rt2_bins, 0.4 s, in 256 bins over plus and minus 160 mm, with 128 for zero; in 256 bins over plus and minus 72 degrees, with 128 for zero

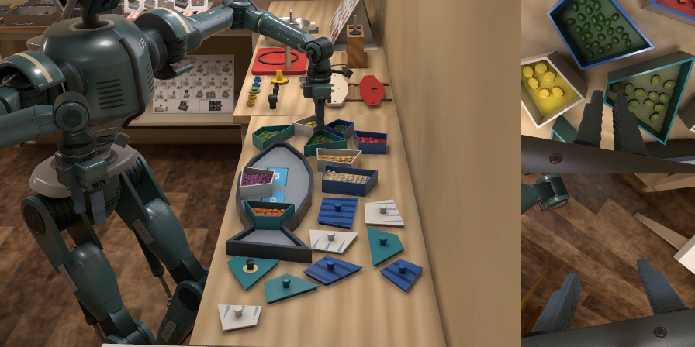R 314 -320 181, 0 0 -100, 98 -18 0, 61. L 326 521 66, 0 0 -100, 65 -76 1, 12. Base. Camera 1282 -1077 847, -53 72 -45, 82 57 -4

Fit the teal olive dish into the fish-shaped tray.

0 128 128 128 128 128 128 113 128 128 105 128 128 128 226 128 128 128
